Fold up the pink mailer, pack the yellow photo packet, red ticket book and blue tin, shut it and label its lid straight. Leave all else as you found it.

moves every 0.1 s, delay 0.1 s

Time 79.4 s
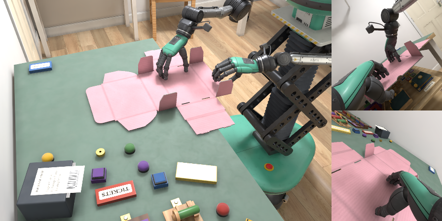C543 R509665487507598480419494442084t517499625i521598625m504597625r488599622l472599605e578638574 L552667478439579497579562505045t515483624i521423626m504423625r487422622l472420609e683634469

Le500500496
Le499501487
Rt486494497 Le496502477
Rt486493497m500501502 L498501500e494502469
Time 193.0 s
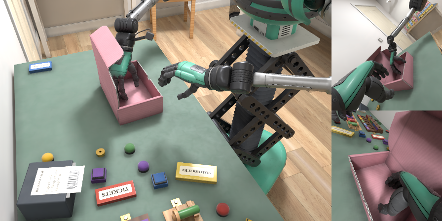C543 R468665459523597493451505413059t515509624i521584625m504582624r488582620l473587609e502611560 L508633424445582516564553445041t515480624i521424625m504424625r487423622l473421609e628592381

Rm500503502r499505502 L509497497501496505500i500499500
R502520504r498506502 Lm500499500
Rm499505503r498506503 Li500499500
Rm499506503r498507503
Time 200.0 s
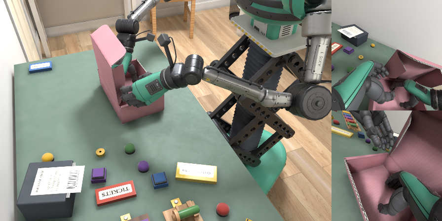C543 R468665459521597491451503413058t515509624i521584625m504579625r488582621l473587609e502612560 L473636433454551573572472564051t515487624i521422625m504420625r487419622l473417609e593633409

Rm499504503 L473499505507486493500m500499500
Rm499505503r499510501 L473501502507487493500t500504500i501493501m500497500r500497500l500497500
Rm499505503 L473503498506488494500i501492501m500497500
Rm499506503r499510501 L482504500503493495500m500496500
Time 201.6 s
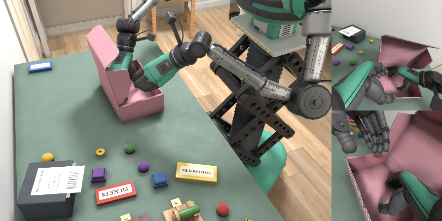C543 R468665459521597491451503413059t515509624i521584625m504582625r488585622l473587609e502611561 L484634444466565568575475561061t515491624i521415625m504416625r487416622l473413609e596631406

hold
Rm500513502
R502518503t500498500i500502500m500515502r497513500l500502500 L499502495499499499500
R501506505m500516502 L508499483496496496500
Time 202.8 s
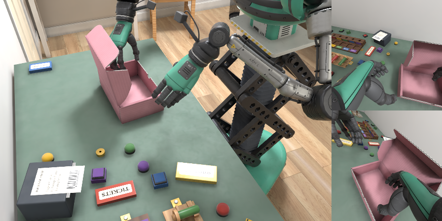C543 R470639471520598494445506416065t515507624i521586625m504587626r487587622l473589609e501600577 L501631417467584543553478582069t515495624i521412625m504411625r487411622l473412610e605623395

R505483550499505502500t500497500i500503500m500502500r500503500l500502499 L516496460490490491500t500503500i500497500m500497500r500497500l499494498
R497488553498502499500i500503500m500502500l499503499 L515496459490491492500i500496500r500496500l499493498
R489493554497500497500t500498500m500502500r500502500 L514498460491491492500t500503500
R482495555495498495500t500497500i500503500m500503500r500503500l499505498 L513500460491490491500
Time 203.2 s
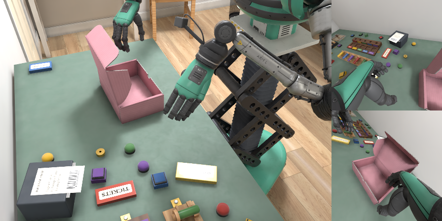C543 R471632492517598491440503420070t515504624i521590626m504589625r488590622l473590609e509592595 L508629400472592528539484591074t515498624i521409625m504409625r487408622l472407608e607616389

R480497555495497494500l500503499 L513504461491490491500
R479497555495496493500t500496500i500503500m500504500r500504500l500504499 L513509462491490492500
R480496555495496493500m500502500r500502500 L514514463491490492500
R480496555494497493500t501496500i500504500m500504500r500504500l500504498 L513518463490490492500
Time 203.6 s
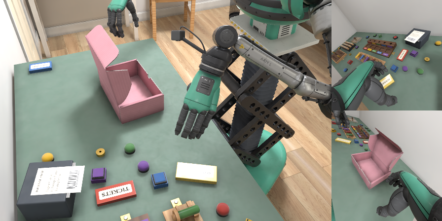C543 R463630514525596485444502417077t514501624i521593626m504593625r488594622l473594608e518585606 L514631384480597513524492597076t515499624i521408625m504408625r487407622l472406607e609612387

R483496550495497494500 L512518467491491492500e503492495
R489498530497498497500 L507512480494494495500
R496499511l499503499
hold
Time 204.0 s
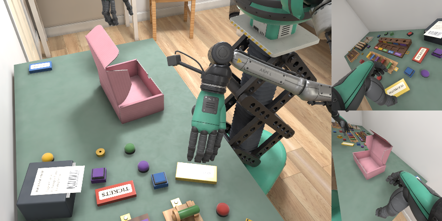C543 R458628530531593480447499415084t515497624i521596626m504596625r487597622l473594607e521582609 L518637373488599502513500599076t515499624i521408625m504408625r487407622l472406607e610610385

L501500500
hold
hold
hold
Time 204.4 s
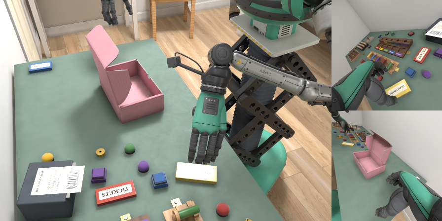C543 R458628530531593480447500415084t515497624i521596626m504596625r487597622l472597606e521582609 L518637373488599501513500599076t515499624i521408625m504408625r487407622l472406607e610610385

hold
R501500500
R503499500 L502499501
hold
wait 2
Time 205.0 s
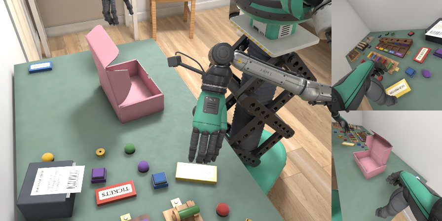C543 R458628530531593480447500415084t515497624i521596626m504596625r487597622l472597606e522581610 L519637373488599501513500599076t515499624i521408625m504408625r487407622l472406607e610610385

L500503500
L500518499
L501535498
L501543498
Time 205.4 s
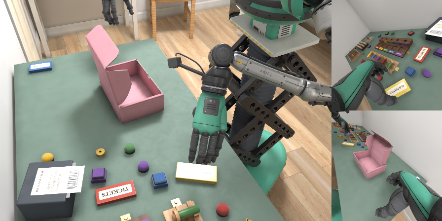C543 R458628530531593480447500415084t515497624i521596626m504596625r487597622l472597606e522581610 L519642373488599501513500599076t515499624i521408625m504408625r487407622l472406607e612612387

L501542499500499500500
L501537500
L501532500
L501523500
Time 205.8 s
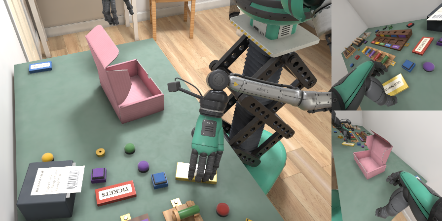C543 R458628530531593480447500415084t515497624i521596626m504596625r487597622l472597606e522581610 L519658372489599502512500599076t515499624i521408625m504408625r487407622l472406607e614616390

L500516500e501501501
L500511500
L500509500
L500506501
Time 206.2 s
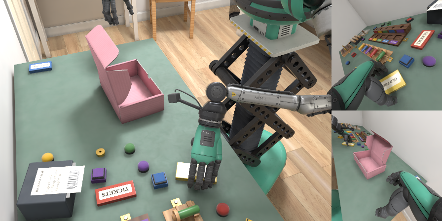C543 R458628530531593480447500415084t515497624i521596626m504596625r487597622l472597606e522581610 L519664372488599501512500599076t515499624i521408625m504408625r487407622l472406607e614616390

L501504501
hold
Lt500497500i500504500m500503501r500503500l500501501
Lt500492500i500509500m500509501r500508500l500506502
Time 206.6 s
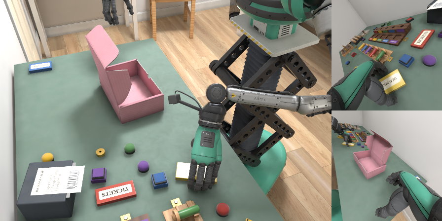C543 R458628530531593480447500415084t515497624i521596626m504596625r487597622l472597606e522581610 L519665372488599500512501599075t515498624i521409625m504408625r487408622l472406607e614617391

Lt500488500i500513500m500513501r500512500l500511502
Lt500489500i500513500r500512500l500512501
Lt500490500i500506500m500512500r500511500
Lt500492500i500505500m500511500r500505500
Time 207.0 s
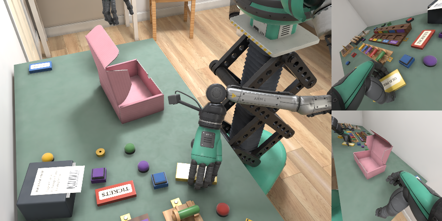C543 R458628530531593480447500415084t515497624i521596626m504596625r487597622l472597606e522581610 L519665372488599500512502599052t515487625i521422625m504418625r487422622l473422610e614616390

Lt500497500i500503500m500499500r500501500l500501499
Lt500490499i499507499m500497500r501502499
L500502501t500484497i499510498m500498500r501503499
L500494501
L500484500t500483497i500513498m500503500l500503500
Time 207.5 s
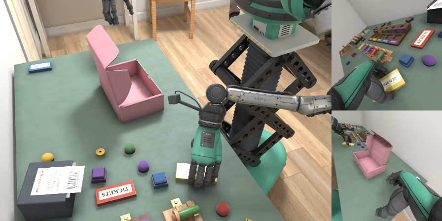C543 R458628530531593480447500415084t515497624i521596626m504596625r487597622l472597606e522581610 L519665372488599501512501599048t515484624i521423625m504420624r488423621l473423609e614616390

L499468499m500505499r500502500
L500457500
L500448500m500503500r500503500
L500449500
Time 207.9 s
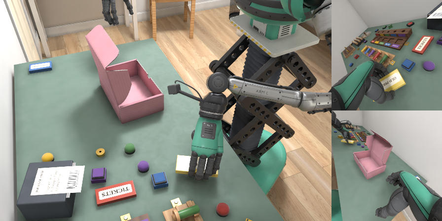C543 R458628530531593480447500415084t515497624i521596626m504596625r487597622l472597606e522581610 L519651372488599501512500599047t515484624i521423625m504422624r487422622l473425609e613613388

L499466499
L500487499e497495496
Le500497497
L500500500
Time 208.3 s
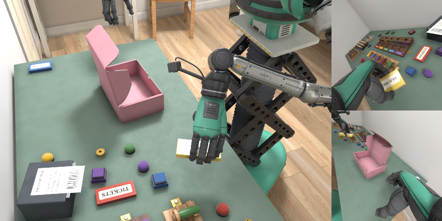C543 R458628530531593480447500415084t515497624i521596626m504596625r487597622l472597606e522581610 L519640372488599501512500599047t515484624i521423625m504422625r487423622l473425609e611611386

hold
L499497503500501500500
L495487517500507500500
L489477533500513500500
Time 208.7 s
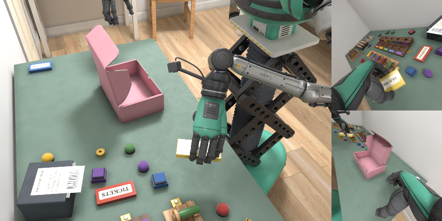C543 R458628530531593480447500415084t515497624i521596626m504596625r487597622l472597606e522582610 L519639373489599502513500599047t515484624i521423625m504422625r487423622l473425609e610611386

L486474543500517500500
L486477546501518500500
L486485547501518500500
L485493548501517500500
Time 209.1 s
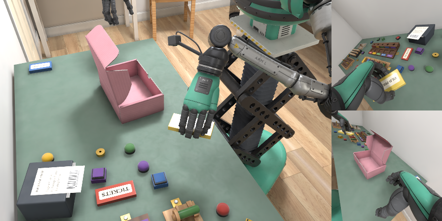C543 R458628530531593480447500415084t515497624i521596626m504596625r487597622l472597606e522582610 L513630390489599504536500593047t515484624i521423625m504422625r487423622l473425609e603613386

L484499550500517500500e478508507
L483502551501517500500
L482504550501517500500t502483497
L481505549501517501500
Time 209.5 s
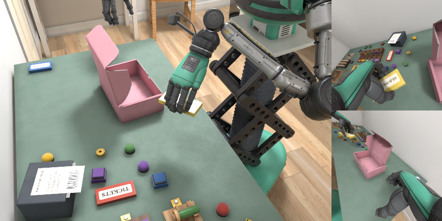C543 R458628530531593480447500415084t515497624i521596626m504596625r487597622l472597606e522581610 L507630411491599507557499582047t515484624i521423625m504422625r487423622l473425609e593617390

L478506548501518501500
L476507547501518500500
L474507546500517500500
L472507545500517501500
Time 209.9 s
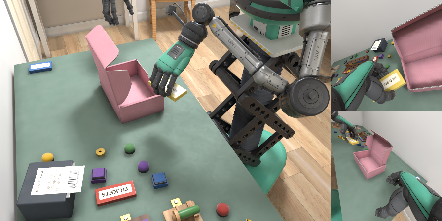C543 R458628530531593480447500415084t515497624i521596626m504596625r487597622l472597606e522581610 L497632430493599509575499566047t516484624i521423625m504422625r487423622l473425609e581621397

L471509543501516501500e472503517
L470511540501514500500e473501518
L468514534500510500500
R500499500 L467516529500507501500
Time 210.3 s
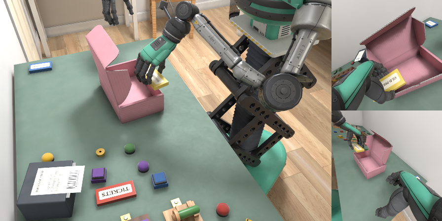C543 R458628530531593480447500415084t515497624i521596626m504596625r487597622l472597606e522581610 L485637447496599511588499548047t516484624i521423625m504422625r487423622l473425609e570621405

L469521523
L471524517
L477528511t500483497
L485532506
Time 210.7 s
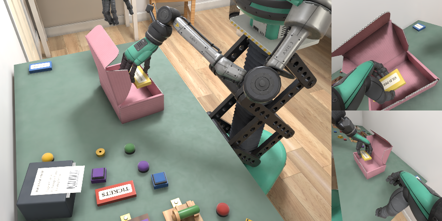C543 R458628530531593480447500415084t515497624i521596626m504596625r487597622l472597606e522581610 L472645456496599511590499544047t516484624i521423625m504422625r487423622l473425609e563623414

L493537502
L497538499
L500530499e507505500
L500519500
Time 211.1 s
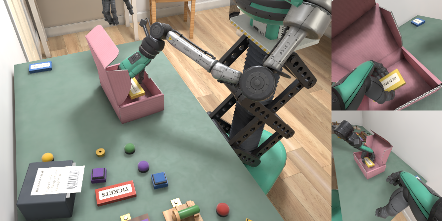C543 R458628530531593480447500415084t515497624i521596626m504596625r487597622l472597606e522581610 L469660457496599511590499544047t516484624i521423625m504422625r487423622l473425609e565626416

L500512499
L501511500
L501507499
hold
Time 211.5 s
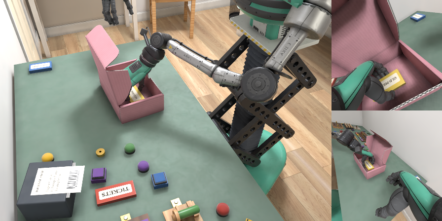C543 R458628530531593480447500415084t515497624i521596626m504596625r487597622l472597606e522581610 L469664457495599511590500545047t516484624i521423625m504423624r487423622l473425609e566626416

hold
hold
Lt500491499i500506499m500501500r500501500
L501502500t500499500i500500501m500500501r500500501
L501501500t500501500i500499500m500499500r500499500l500499500
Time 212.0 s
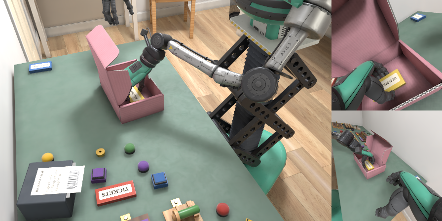C543 R458628530531593480447500415084t515497624i521596626m504596625r487597622l472597606e522581610 L469664457494599510590500545048t516486624i521423625m504423624r487423622l473425609e566626416

hold
L500500499i500499500m500498500r500498499l500498500
L500495499t500501500i500498500m500497501r500498500l500497500
L501479500t500507500i500492500m500490501r500491500l500489500
L502461500l500491500
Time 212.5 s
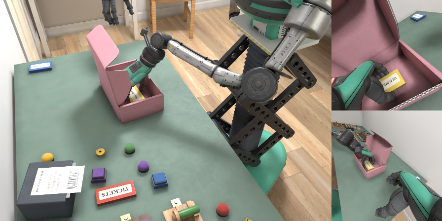C543 R458628530531593480447500415084t515497624i521596626m504596625r487597622l472597606e522581610 L469663457495599511589500545053t516488624i521420626m504420625r487420622l473422610e565626416

L506452498t499504500m500496500
L513453494l500497500e496490488
L523461489
L532468484500501500500l500498500
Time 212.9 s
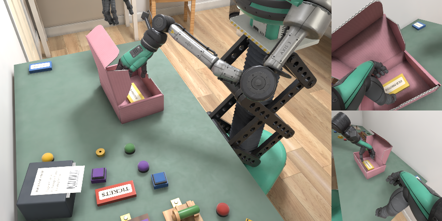C543 R458628530531593480447500415084t515497624i521596626m504596625r487597622l472597606e522581610 L473645456495599511589500545065t515493624i521414625m504413625r487413622l473412610e564622411

L537476478499504500500
L537480472498507500500t500502500i500498500m500498500r500498500l500498499
L534485466496511501500
L530489461495514502500t500501500i500499500m500499500r500499500
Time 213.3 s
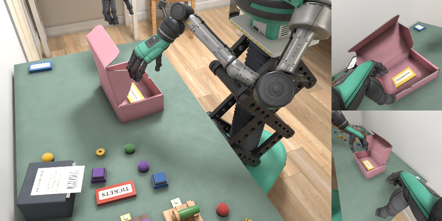C543 R458628530531593480447500415084t515497624i521596626m504596625r487597622l472597606e522581610 L487635446494599509592502539066t515494624i521413625m504413625r487412622l473412610e576620399

L528492458495516502500e548477460
L528492457494517502500i500499500m500499500l499496499
L528492457494518502500
L526493460495517502500
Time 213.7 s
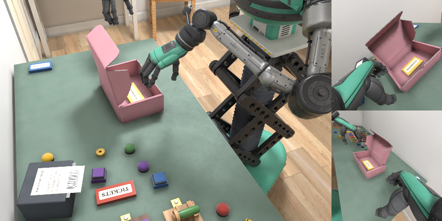C543 R458628530531593480447500415084t515497624i521596626m504596625r487597622l472597606e522582610 L499632429492600502598507516068t515494624i521412625m504412625r487411622l473411609e597609384

L516495474497511501500
L506498490
hold
hold
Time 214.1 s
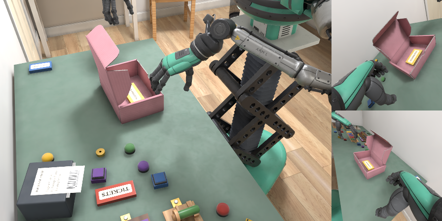C543 R459628530531593480447500415084t515497624i521596626m504596625r487597622l472597606e522582610 L504630421491600500600509503068t515494624i521411625m504411625r487411622l472409609e606602380

B500501500
B500508500
B500522500
B500536501
